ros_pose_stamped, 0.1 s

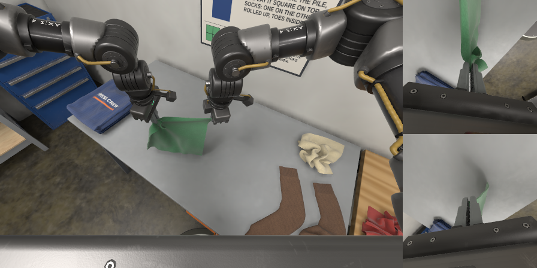R 529 -46 1097, 28 5 -96, -94 -19 -29, 3. L 522 168 1098, 17 -2 -99, -95 28 -17, 5. Base. Head 0 54. Camera 123 0 1563, 58 0 -81, 0 -100 0
right_pose: {position: {x: 0.5292, y: -0.0456, z: 1.0968}, orientation: {x: -0.766, y: 0.626, z: -0.094, w: 0.112}}
right_gripper: {position: 0.0035}
left_pose: {position: {x: 0.5224, y: 0.1678, z: 1.0980}, orientation: {x: -0.599, y: 0.796, z: -0.059, w: 0.063}}
left_gripper: {position: 0.0047}
base: {forward: 0.0000, left: 0.0000, turn_left: 0.000}
head: {pan: 0.001, tilt: 0.950}

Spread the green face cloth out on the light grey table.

right_pose: {position: {x: 0.5304, y: -0.0450, z: 1.1203}, orientation: {x: -0.740, y: 0.660, z: -0.091, w: 0.094}}
right_gripper: {position: 0.0063}
left_pose: {position: {x: 0.5292, y: 0.1709, z: 1.1204}, orientation: {x: -0.535, y: 0.840, z: -0.047, w: 0.073}}
left_gripper: {position: 0.0000}
head: {pan: 0.002, tilt: 0.949}
